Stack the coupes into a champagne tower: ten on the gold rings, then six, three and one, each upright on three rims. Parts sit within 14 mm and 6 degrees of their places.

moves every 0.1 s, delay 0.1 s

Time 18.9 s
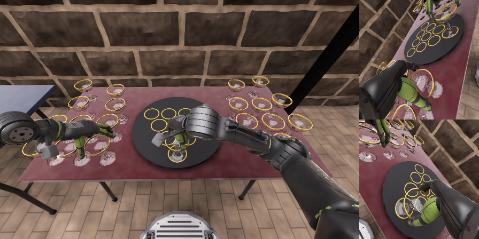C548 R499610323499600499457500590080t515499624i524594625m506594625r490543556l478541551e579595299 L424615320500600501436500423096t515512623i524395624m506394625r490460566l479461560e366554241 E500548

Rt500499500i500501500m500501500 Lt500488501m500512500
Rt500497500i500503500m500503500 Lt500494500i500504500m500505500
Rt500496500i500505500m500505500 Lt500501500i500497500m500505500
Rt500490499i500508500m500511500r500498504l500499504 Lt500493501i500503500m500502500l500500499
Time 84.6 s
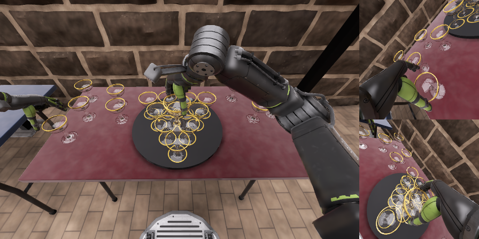C548 R499576337500600500458500591081t515499625i524596626m506595626r490542556l478542551e577564310 L368608348501600500465500406096t515512623i524395625m506394626r490460566l479461559e369567252 E500548

L501499499
R501503498500500499500 L501504498
R501507497501500499500 L502509498500500501500
R500509497 L502512498
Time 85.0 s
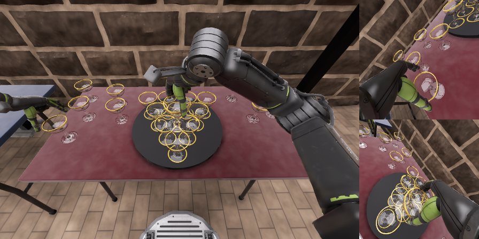C548 R499578337501600500458500591081t516499625i523596626m506595626r490543556l478542551e577565310 L368610348501600500465500406096t515512623i524395625m506394626r490460566l479461559e369567252 E500548

R501509498501500499500t499511501i500492501 L501512498500499501500
R501506498 L501508498
R501503498 L501504499500500500500
R501501499
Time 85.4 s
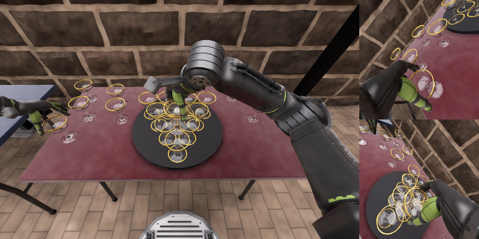C548 R499581336502600502458499591081t515499625i523596626m506595626r490543556l478542551e578567310 L369615347500600500466500406096t515512623i524395625m506394626r490460566l479461559e369568251 E500548

L501499499
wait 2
Rt500508501i499494501m500498500
Rt500503500i500498500m500499500
Rt500499500i500501500m500501500
Rt500497500i500503500m500503500
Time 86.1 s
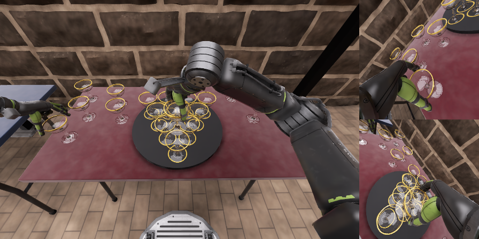C548 R499582336502600502458499591083t515498625i523596625m506595625r490543556l478542551e578567310 L369615347500600500466500406096t515512623i524395625m506394626r490460566l479461559e369568251 E500548

Rt500495500i500502501m500505500
Rt500491498i500507499m500510500r500498504l500498504
Ri500507499r500499504l500499503
Rt500496499r500498507l501498506
